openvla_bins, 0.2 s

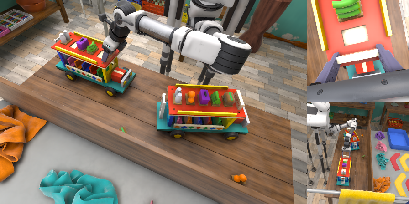R -198 -216 759, -46 35 82, 40 -74 54, 71. Base. Camera 721, 6 -57 -82

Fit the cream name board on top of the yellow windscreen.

128 127 126 128 127 129 200 128 128 128
